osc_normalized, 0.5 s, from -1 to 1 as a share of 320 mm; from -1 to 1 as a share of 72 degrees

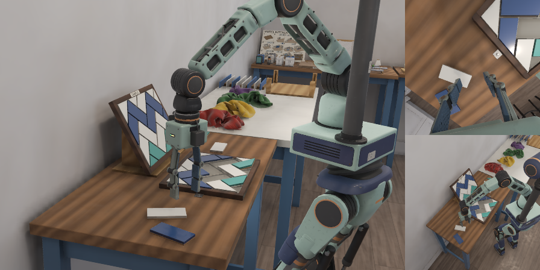R 169 546 67, -1 -1 -100, -3 -100 1, 63. Base. Camera -638 1360 554, 65 -70 -29, -72 -69 4

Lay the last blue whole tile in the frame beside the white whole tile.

[-0.206, 0.300, -0.043, 0.005, 0.004, 0.149, 0.08, 0.000, 0.000, 0.000]
